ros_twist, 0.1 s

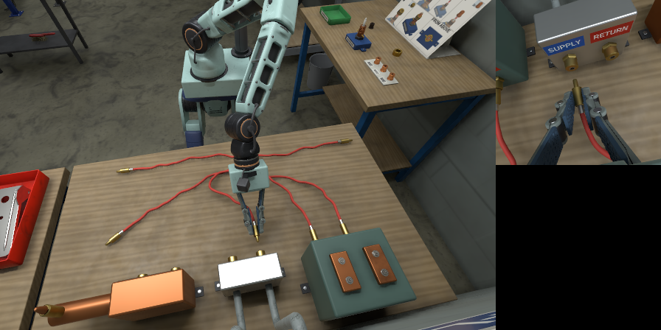R 653 131 931, 57 7 -82, 12 -99 -1, 15. Base. Camera 907 104 1592, -57 3 -82, 7 100 -2

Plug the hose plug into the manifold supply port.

twist: {linear: {x: 0.039, y: -0.001, z: -0.009}, angular: {x: 0.00, y: 0.00, z: 0.00}}
gripper: {position: 0.000}
cmd_vel: {linear: {x: 0.000, y: 0.000}, angular: {z: 0.00}}
